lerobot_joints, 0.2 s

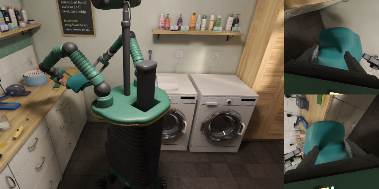R joints 20 32 9 97 52 55 141, 574 -129 223, 27 67 -69, 0 -72 -69, 84. L joints 22 34 4 93 51 62 139, 574 170 223, 26 -66 -70, 0 -73 69, 84. Torso joints 707. Base. Camera -803 830 869, 56 -67 -48, -76 -65 2
{"right_j1.pos": 20.0, "right_j2.pos": 32.1, "right_j3.pos": 9.2, "right_j4.pos": 97.2, "right_j5.pos": 51.9, "right_j6.pos": 55.2, "right_j7.pos": 141.4, "right_grip.pos": 76, "left_j1.pos": 21.6, "left_j2.pos": 34.1, "left_j3.pos": 4.4, "left_j4.pos": 93.2, "left_j5.pos": 51.0, "left_j6.pos": 61.5, "left_j7.pos": 139.2, "left_grip.pos": 76, "t1.pos": 706.6, "forward.pos": 0.0, "left.pos": 0.0, "turn_left.pos": 0.0}

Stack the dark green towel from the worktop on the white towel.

{"right_j1.pos": 19.9, "right_j2.pos": 33.0, "right_j3.pos": 10.1, "right_j4.pos": 96.9, "right_j5.pos": 53.1, "right_j6.pos": 55.8, "right_j7.pos": 141.1, "right_grip.pos": 74, "left_j1.pos": 21.7, "left_j2.pos": 34.9, "left_j3.pos": 5.4, "left_j4.pos": 93.1, "left_j5.pos": 52.5, "left_j6.pos": 62.0, "left_j7.pos": 138.9, "left_grip.pos": 74, "t1.pos": 706.8, "forward.pos": -5.7, "left.pos": -1.7, "turn_left.pos": -0.7}
